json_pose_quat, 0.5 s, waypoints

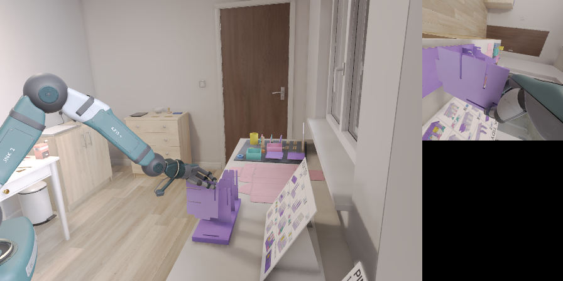R 715 63 229, 69 -46 -56, 58 81 5, 0, tips 15 40 124, 21 54 124, 4 53 125. Base. Camera 309 -799 669, 41 87 -28, 90 -44 -5
{"arm": {"position": [0.715, 0.063, 0.229], "rotation": [0.452, 0.283, 0.837, -0.122], "gripper": 0.000, "thumb": [0.015, 0.040, 0.124], "index": [0.021, 0.054, 0.124], "middle": [0.004, 0.053, 0.125]}, "base": [0.000, 0.000, 0.000]}

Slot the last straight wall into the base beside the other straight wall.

{"arm": {"position": [0.707, 0.069, 0.174], "rotation": [0.453, 0.278, 0.838, -0.118], "thumb": [0.015, 0.050, 0.120], "index": [0.021, 0.049, 0.122], "middle": [0.005, 0.049, 0.123]}}
